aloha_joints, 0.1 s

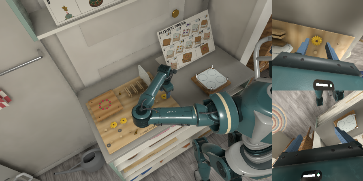R joints 155 51 -110 117 -41 102 -116, 287 -205 321, 0 0 -100, 0 100 0, 110. L joints 111 84 -113 121 -89 85 -33, 358 365 55, 3 -2 -100, -94 -33 -2, 56. Torso joints 344. Base. Camera -301 538 980, 62 0 -79, -15 -98 -12
[1.931, 1.461, -1.973, 2.118, -1.560, 1.479, -0.584, 0.51, 2.701, 0.898, -1.927, 2.046, -0.721, 1.772, -2.032, 1.00, 0.344, 0.000, 0.000, 0.000]

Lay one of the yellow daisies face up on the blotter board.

[1.922, 1.451, -1.975, 2.096, -1.558, 1.498, -0.570, 0.51, 2.701, 0.898, -1.926, 2.045, -0.720, 1.773, -2.033, 1.00, 0.344, 0.000, 0.000, 0.000]
